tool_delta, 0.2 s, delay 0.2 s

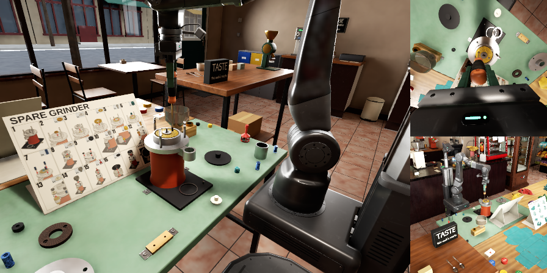R -97 154 708, 1 100 0, -6 0 -100, 31. Base. Camera 515, 2 43 90, 100 -5 0

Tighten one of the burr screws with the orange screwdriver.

R499500495500499491491 B500500500
